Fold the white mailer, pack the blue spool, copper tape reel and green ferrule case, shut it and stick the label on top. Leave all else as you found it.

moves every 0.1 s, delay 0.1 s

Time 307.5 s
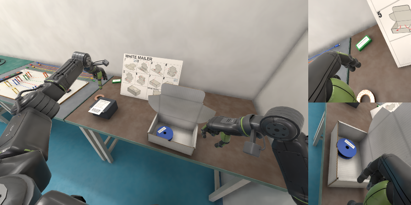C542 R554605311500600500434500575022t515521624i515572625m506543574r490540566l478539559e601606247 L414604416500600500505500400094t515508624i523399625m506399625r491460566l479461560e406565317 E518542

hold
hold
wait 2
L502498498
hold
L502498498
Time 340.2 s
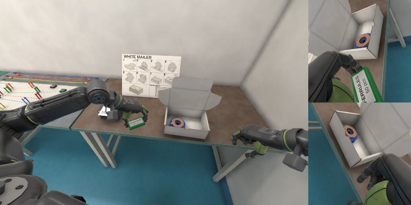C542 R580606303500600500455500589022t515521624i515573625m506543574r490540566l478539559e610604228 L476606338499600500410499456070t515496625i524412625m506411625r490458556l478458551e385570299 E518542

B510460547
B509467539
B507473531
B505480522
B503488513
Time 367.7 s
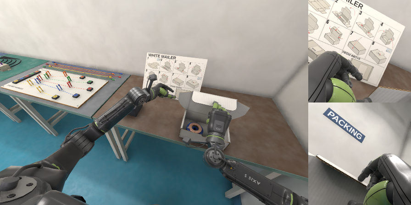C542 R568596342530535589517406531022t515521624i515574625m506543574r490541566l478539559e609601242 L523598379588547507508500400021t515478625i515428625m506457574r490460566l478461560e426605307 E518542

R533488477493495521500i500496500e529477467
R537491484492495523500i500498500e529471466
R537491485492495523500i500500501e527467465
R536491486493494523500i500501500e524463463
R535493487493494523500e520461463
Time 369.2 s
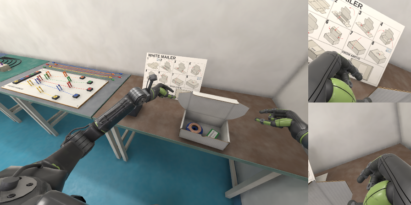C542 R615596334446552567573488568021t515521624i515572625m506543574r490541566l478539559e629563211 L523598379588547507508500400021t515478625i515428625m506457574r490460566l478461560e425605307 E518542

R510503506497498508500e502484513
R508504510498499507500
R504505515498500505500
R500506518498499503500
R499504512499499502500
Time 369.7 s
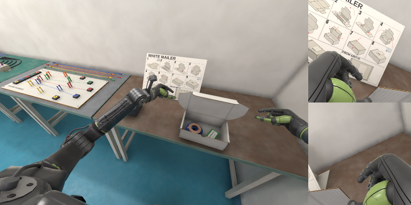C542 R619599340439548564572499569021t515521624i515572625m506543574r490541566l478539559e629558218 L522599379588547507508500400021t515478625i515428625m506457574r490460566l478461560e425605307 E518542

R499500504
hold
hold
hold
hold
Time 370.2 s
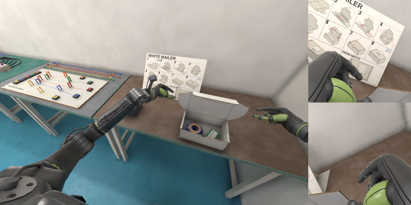C542 R619600342439547563572500570021t515521624i515572625m506543574r490541566l478539559e629558221 L522599379588547507508500400021t515478625i515428625m506457574r490460566l478461560e425605307 E518542

hold
L497499500
L496499500
hold
hold
R495500502 L503500498501501500500
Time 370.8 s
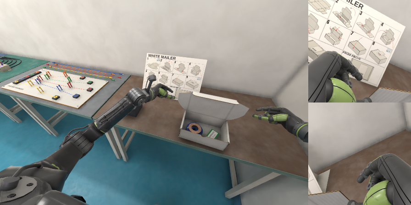C542 R619600342438547563572500570021t515521624i515572625m506543574r490541566l478539559e629558221 L522599379588547507508500400021t515478625i515428625m506457574r490460566l478461560e425605307 E518542

R489501505 L508502497
R486501507t500505500i499497500 L511502496t500494500i500505500
R483501508500501500500 L515502495
R480502508t500505500i500496500 L519502494t500494500i500505500
R482501507501501500500t500504500i500496500 L518501494t500495500i500505500
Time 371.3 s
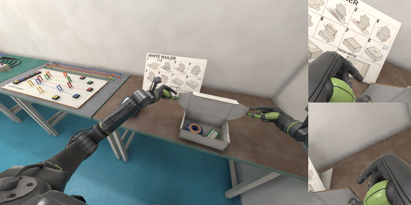C542 R612601346438547563572500570015t515526624i515570625m507543574r490541566l478539559e628564224 L529601377588547506507500400014t515473625i516432626m506457574r490460566l478461560e431607307 E518542

R487500505t500504500i500496500 L512501496t500495500i500505500
R492500503t500504500i500496500 L506500498t500495500i500506500
Rt500504500i500496500 Lt500495500i500506500
Rt500504500i500496500 Lt500495500i500506500
Rt500504500i500496500 Lt500495500i501506500
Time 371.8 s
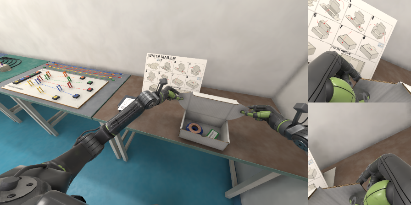C542 R608602348439547564572500570007t515532624i515564625m507543574r490541566l478539559e628568226 L533601376588547506507500400002t515466625i516441626m506457574r490460566l478461560e434608307 E518542

Rt500504500i501496500 Lt500495500i501506500
R499499498500501500500t500504500i501496500 L498499498t500495500i501506500
R495499494500505501500t500504500i501496500 L497499493500496500500t499495500
R492500488501509501500t500504500i500496500 L497500487500491499500t500495498i501507498
R489500484502514501500t500504500i500496500 L498500481500486498500t501484493i503518492m500500498r500499498l501500498e513522481
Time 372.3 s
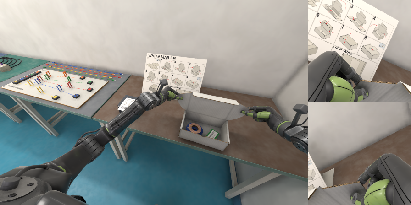C542 R607602346441546566575501566000t515537624i516559625m506543574r490541566l478539559e627570224 L533601375588547510511500401000t515461625i516445627m506457574r490460566l478461560e434609305 E518542

R486499483502517501500t500504500e495523489 L499500478500483497500t503474487i505528485m500500497r500500497
R483499486503518502500t500504500i500501500 L502500478501482497500t505470485i506530483m500500497r500500497l501500497
R480499489503518502500t501509496i502489496m500500499r500500499l501500499 L506500478501482497500t505472486m500500497r500500497l501500497e529518477
R478500492503518502500t503519491i504477490m500500497r500500497l501500497 L510501479501481497500t506473487m500500497r500500497e528511484
R476500495503518501500t505526486i506468483 L513500481501482497500m500500497r500500497l501500498e529506489
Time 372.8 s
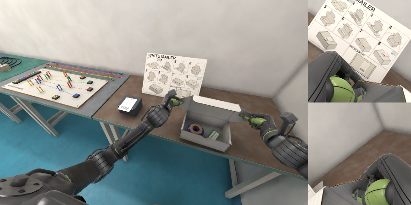C542 R601602340465542584592500539000t514543623i516558626m507544573r490541565l479539559e624582220 L533601366582543538541501409000t514458623i517447626m506456570r490460562l479461556e444620294 E518542

R472500499503516501500t505523488m500500497r500500497 L517500482501483497500t506474487m500500497r500500497l500500498e531502494
R471500502502515501500t504521490m500500497r500500497l501501498 L519500485501484497500e531498498
R475500505501512501500m500500497l501501498 L518500489501488498500m500500497r500499497l500500498e528495502
R479500507501507500500t504520490i505470485m500500497r500500497l500501498 L516499492501493499500e522494503
R482500508500503500500m500500497r500500497l500500498 L515499493500496500500t501471486m500500497l500499498e517495501
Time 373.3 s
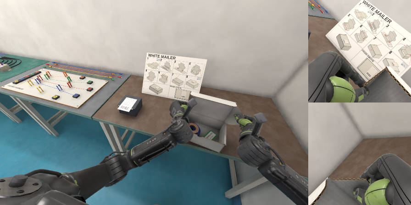C542 R592602340492538592600500509000t515545623i516557625m507544567r490540560l479540555e613599234 L540601360568538563568501427000t518459624i516446626m506456566r490459558l479461553e461620291 E518542

R486499506500502500500 L513500493500499500500
R489501502t503524488m500500497r500501497l500501498 L509502491500501499500m500499498r499499499
R488503498501498500500 L506504489
R487505495 L504506487500503498500t500472486m500499499l500499499
R487507494501497501500m500501499r499501499l500501499 L504508487501503498500r500499499
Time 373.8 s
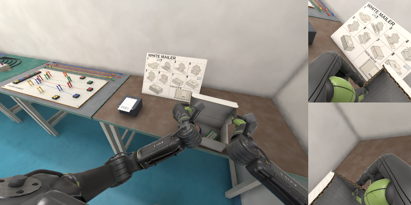C542 R590603339496537593600500504000t516544623i517557625m507544563r490541557l479541552e610601236 L541602358565538566571501430000t518459624i516445626m506455563r490459557l479460552e464620290 E518542

R488508494501497501500 L503509487501504498500
R488510494501497500500 L502510487
R489512493501496500500 L501512487500505498500
R491514492e499506487 L500514487
R492516492500495501500e496510483 L499515488500505499500
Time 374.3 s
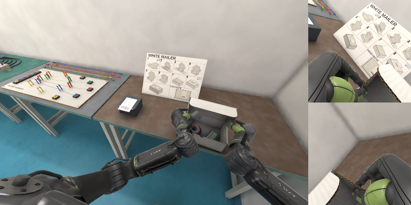C542 R588606335496533594600499504000t516544623i517557625m507545562r490542556l478542551e610604232 L540607353566533567571501430000t516459624i516445626m506455563r490458556l478459551e460623286 E518542

R494518493500494501500e495511481 L499515489500506499500
R495520493500495501500e494510480 L498516490499506498500
R497521493499495501500e493510480 L498518491499505499500
R498520494499496501500e494508482 L499516493499505500500
R499518496498496501500e496505486 L500515495499504500500
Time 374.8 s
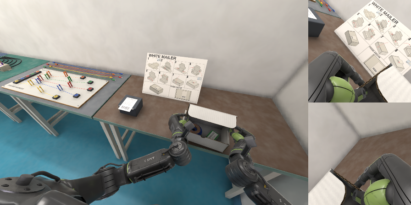C542 R587613330492528596600499509000t518542623i517556625m507545562r490542556l478542551e606610221 L537613350570529565567501426000t515459624i517445626m506455563r490458556l478459551e452626282 E518542

R500513499498496501500 L502511498
hold
hold
hold
R499505501t500515494i502483493
R498503502t500501500i500498500e500501498
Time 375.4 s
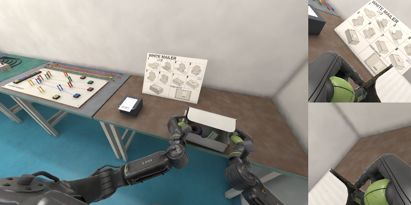C542 R587614330492527596600499509000t518541623i517556625m507545562r490542556l478542551e605612219 L537614349571528565567502426000t515459624i517445626m506455563r490458556l478459551e451627281 E518542

Rt500498500i500502500
Rt500497500i499504500
R497502501t500492499i499508499m500499502r500499502l500499501
R496501497t498489500i498509499m500499506r500499504l500498503e497502494
R493500485i498508499l501497504
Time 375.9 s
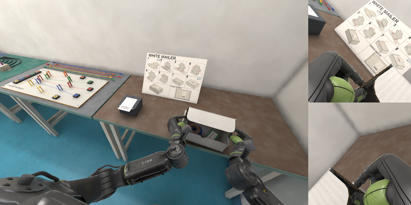C542 R586615330490529595599500511001t518536624i517561625m507545563r490542557l478542551e604612219 L536614349571528565567502426000t515459624i517445626m506455563r490458556l478459551e450627281 E518542

R494499473500498500500t498492501i498506500m500500506r500499506l501499505
R507498471499493500500t498493501i499506501m499500506e517481463 Lt504473487r500499500l500499500
R522497476498486500500t499493500i500506501m500500502r500500504l500500503e528464455
R529493485495481498500t499494500i500505500m500500502r500500502e534450462
R528488494491480496500t500496500m500500502r500500502l500500502e535442477
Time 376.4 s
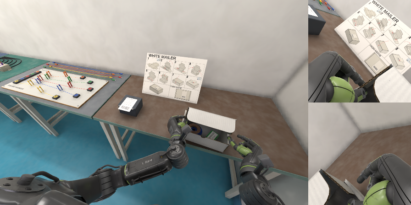C542 R588615318479531593598500522020t515523625i515573626m506544572r490540564l479540557e610605203 L537615349571528565567502426000t515459624i517445626m506455563r490457556l478458551e451627281 E518542

R519482503488482493500e531444498
R510478509485485490500m500500502l501500501
R504477512483488488500m500500501
R502477513482490487500
R499478513482490487500
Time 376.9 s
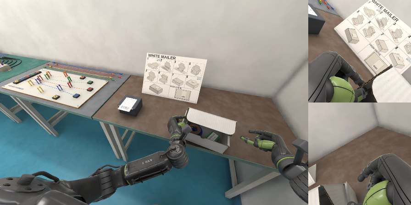C542 R597606319459556572586497551026t515519625i515575625m506544574r490540566l479539560e625578202 L537615349571529564567501425000t515459624i517446626m506455563r490457556l478458551e450627281 E518542

R496479513482489487500
R493480514482489488500
R490481515482489488500t500497500i500503500
R484482516482489488500
R478484516481489489500
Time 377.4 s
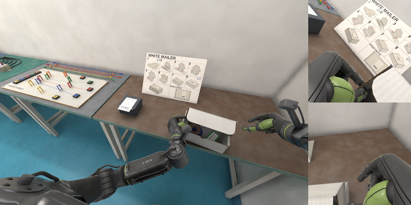C542 R595595326466586537573499569028t515517625i515577625m506543574r490540566l479539560e625577228 L537615349571529564567501425000t515459624i517446626m506455563r490457556l478458551e450627281 E518542

R471488516481489489500
R464491517481489490500
R459492518480490491500
R458495517481490490500i500499500
R460505514486491489500e472480545
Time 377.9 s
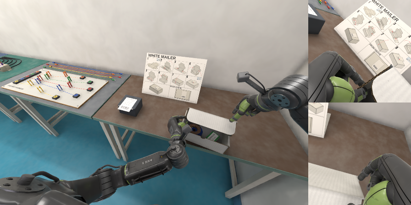C542 R580591333477597501560514579030t515516625i515578625m506544574r490540566l479539560e616573256 L537615349571529564567501425000t515459624i517446626m506455563r490457556l478458551e450627281 E518542

R465516511491493490500e478486530 Lt503479491i504524489
R480524504499496492500e489500512 L500501498t501492497i501508497
R492527499505498494500 L499499498t500501500i500499500
R499518497505500497500 Lt500503500i500497500
Rt500501500 Lt500504500i499495500
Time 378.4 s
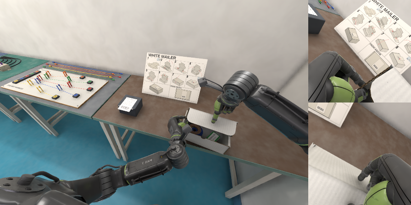C542 R566601337495599488554513583030t515515625i515577625m506544574r490540566l479539560e607570269 L536615348571530563566501425000t515462624i517445626m506455563r490457556l478458551e450626280 E518542

L499499498t500511500i498488499m500502503r500502503l501502502
L497499495i498488499m500503505r500503504l500501503
L491499484t500507500i499493499m500500506r500502506l500501504e490502495
Ri500500501 L487499475i500499500m500500504l500501503e486503490
L490499482l501503504
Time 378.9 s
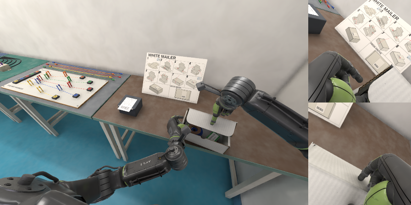C542 R566601337495599489554512583030t515515625i515577625m506544574r490540566l479539560e607571269 L534615343572530563566501424013t515472624i515432625m506457568r490460561l478459555e446627278 E518542

L496499493m500500502r500500502l501502503
Rt501502500 Lm500500502r500500502
Lm500500502r500500502l500500502
Lm500500502r500500502
Ri500499499 Lm500500502l500499501
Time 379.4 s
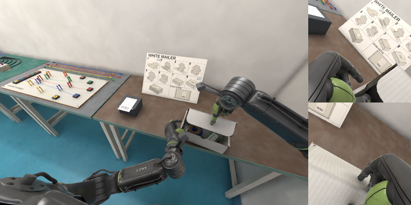C542 R566602337495599489554512583030t515516625i515578626m506544574r490540566l479539560e607571269 L533615340572530563565501424012t515473624i515433625m507457571r490460565l478462559e445628277 E518542

Lm500500502r500500501
L500499499m500500502
Lm500499502
Rt500502499
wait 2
R500497497502500500500t501503500 L486497502500508499500t500506500i500494500
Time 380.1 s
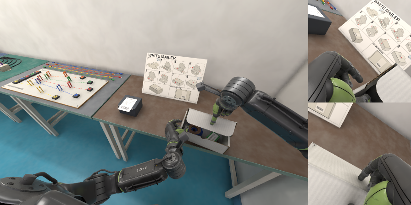C542 R566602337495599489554512583030t515516624i515578625m506544574r490540566l479539560e607571269 L533615340572530563565501424013t515473624i515433625m507457574r490460566l478461559e446628277 E518542

R501495495503500500500 L472494505500516499500
R499495496 L467492510501519502500e435480520
R498497498501500499500t499503500i500497500 L469492513503519505500e438471525
R498501498505500497500t500506500i501492500m500500498r500500498l500500499 L475492514506517509500e448468524
R498505496510500494500m500500497r500500497l500500498 L481492511509515513500e460468520
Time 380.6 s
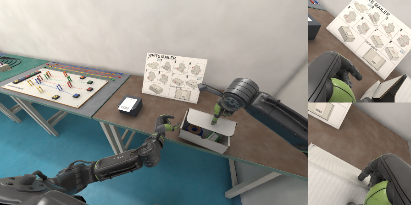C542 R567600336496600493554508584027t515518624i515577625m506544574r490540566l479539560e609571267 L520612345585533541541505409021t515478624i515428625m507456575r490460566l478461559e416616287 E518542

R498507494513500492500t501506499i501492499m500500497l500500497 L486492507511512515500e470471517
R498508493515500491500t501507499i501493499m500500498r500501498 L489494505511510515500e477474515
R497510493515500491500t500507499i500493499m500500498r500501498 L490495505512509516500
R497510494516500490500 L491494505512509516500
R497510494516500490500i500494499 L492494504512508516500
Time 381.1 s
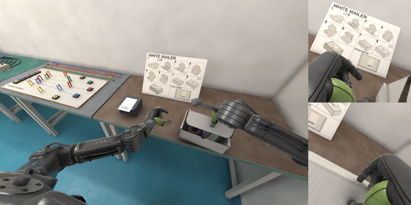C542 R566604334510598516553482583021t516522624i515573625m506544571r490541563l479539557e610575264 L513610348582548532519530406022t515478624i515427625m507456575r490460566l478461559e405605294 E518542

R498510495515500491500t500505499i501494499 L493494503513508516500
R498511495513500492500 L494494503513508516500
R499510495513500492500t500504500 L493495503512507516500
R499510496512500492500 L492495503512507516500
R499510496511501493500 L491495504512507517500e490477508
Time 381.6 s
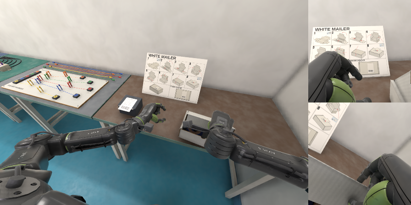C542 R565608333527586543547450573016t516525623i515570625m506544570r490541562l479539556e610582261 L508608351568565534490554417022t515478624i515427625m507456575r490460566l478461559e398592299 E518542

R499511496510501494500 L489495504512507517500e489476507
R499512495509500495500i500497500 L487495504512507517500t501499500e488477503
R499512495507500495500t500501500i500499500 L483495505512506517500t500494499i500505499m500500499r500500499e485478499
R499511496506500496500t500499500i500501500 L477495506512504517500t500499500i499500500m499500500r500500501e484476496
R499510496504500497500 L467498507510500514500t500493499i500507499m500500499r500500499e479476489
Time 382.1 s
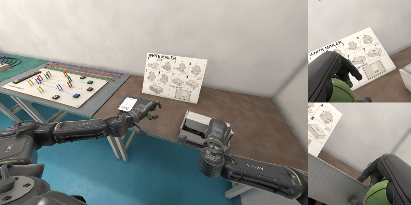C542 R565613331535576555541435564015t516526624i515569625m506544570r490541562l479539556e608586260 L501606354551575542464563431020t515477624i515428625m507456574r490460566l478461559e393582301 E518542

R500508496503500498500 L457498508507496511500t500502501i500499501m500500501r500500501
R500508497 L452500508503493506500
R500506497499500501500t500498500i500501500 L451501508500490502500m500500501
R498504496490500506500e501495502 L452503508499489501500t500502500
R497501496481500511500t501496500i501503500e503491503 L452502508499489501500
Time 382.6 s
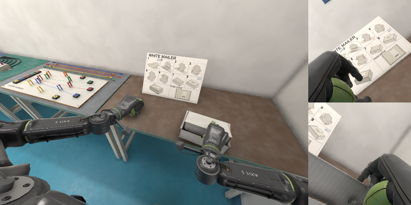C542 R564617329536575556540433563021t515523624i515573625m506544570r490541562l479539556e608588260 L474606360533577554460563433019t515477625i515429626m506457575r490460566l478461559e379567289 E518542

R497500496477500514500t501496500e504491502 L453502508499489501500
R498502495477500514500t501498500i501500500e505491501 L455502508499489501500
R499503496478499514500 L463501506499491500500
R499504497479499513500t500501500i500497500 L472500503499493500500
R500504498482500511500i500495500 L485499501
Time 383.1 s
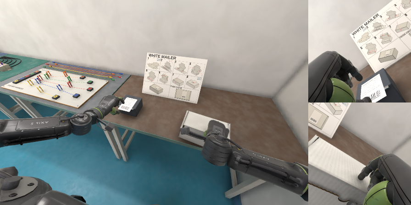C542 R562618327516595525552470580027t516519624i515579625m506544570r490541562l479539556e609584260 L452607364523579557472562427020t515477624i515429626m506457575r490460566l478461559e374557281 E518542

R501504498485500509500
R501506498489500507500i501494499
R501506499493500505500
R501506499i501495499
R501505498i500497500
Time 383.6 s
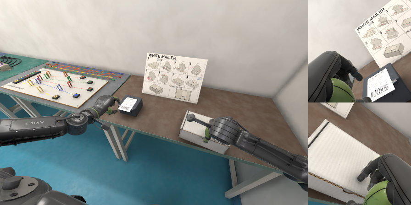C542 R561621325500600501554499584024t516520624i516575624m506544570r490541562l479539556e610583260 L448607365521579558474561425020t515477624i515429626m506457575r490460566l478461559e373555279 E518542

R501504498
R500504498499500500500
Ri500499500
hold
Ri500500501
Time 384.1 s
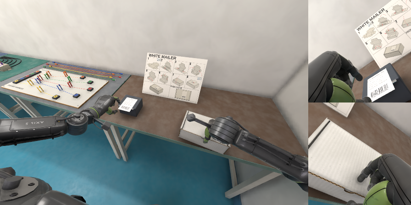C542 R561622326500600501554499584023t516520624i516574624m506544570r490541562l479539556e610584260 L448607365521579558474561425020t515477624i515429626m506457575r490460566l478461559e373555280 E518542

hold
hold
Ri500501501
L502499499
hold
Ri500502500
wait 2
Ri501502500
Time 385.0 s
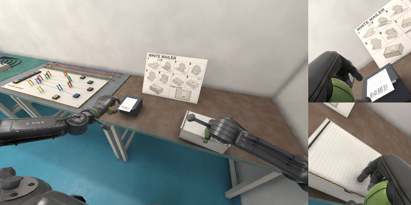C542 R561622326500600501554499584024t516520624i515574624m506544570r490541562l479539556e610584260 L448607365521579558474561425020t515477624i515429626m506457575r490460566l478461559e374556280 E518542

R502494498499499500500i501503501 L501504500504499499500t500496499i500504499m500500499r500500499
R504477499499496500500e506485502 L501513500511499497500t501490498i501511498m500500497r500500498l501500499
R509468503500491500500t499503501i499497501m500500505r500499504l500500503 L501520499516499495500t500495499i500505499m500500499r500500499l501500500
R513474505500484500500i499496500 L501521497518500494500t501490498i501510498m500500498r500500498l500500498
R517485505500479500500i499495500 L502520498518500494500t500504501i499495501m500500502r500500501l500500501
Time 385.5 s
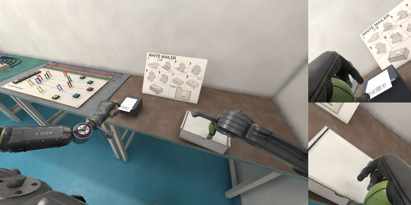C542 R563613326500600500546500589023t516521624i516575626m506543572r490540564l479539558e612579260 L448614365524567570479574437009t515471623i516436624m507457573r490460565l479461559e375561282 E518542

R518492506500478500500t500502500 L503520500518500494500
R518496506500478501500t500508498i501491498m500500499r500500499l501500499 L505517504516500495500t499504501i499497501
R517496507501477501500t500504499i500496499m499500500r500501500l501500500 L506513510511500497500t500494499i501508498m500500499r500500499l500500499e515528511
R516496506501477500500t500510498i501490498m500500498r500501498l500500499 L507507515507499498500t500497500i500503500m499500500r499500500l500501500e513519511
R516496506501477500500t499496501i499503501m500500501r500500501l500500501 L507502517504499499500t501490498i501509498m500500498r500500498l500500498
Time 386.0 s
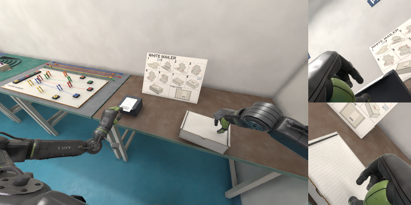C542 R572610330500600500505500600012t516528623i516567624m506543574r490540565l479539559e620573249 L451622369529543585486590459008t515470623i516438624m507457574r490460565l479461559e381578287 E518542

R516496506500478500500 L505500513502500500500t500499501i500500501m500500501r500500501l500500501
R516497506500478500500 Li500501501
R515496506501477500500 L500499500t499501502i499500502
R515496505501477500500 L500499499t500498501i500503501
R515496505501477500500 Lt500496500i501505500
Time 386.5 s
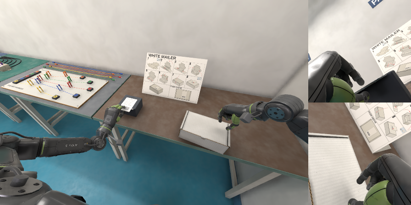C542 R581608334499600500464500593017t514524624i515570625m506543575r490540566l479539560e623571245 L452623374529541587486591462004t515467624i516440626m506457574r490460566l478461560e384582289 E518542

R515497506500477500500 Lt500494500i501507500
R516497506500477499500 Lt500495500i501506500
R515496506501477499500 Lt499495500
R516496506501477500500 Lt500495500i500501499
R517496507500477500500 Lt500495498i501509497m500500499
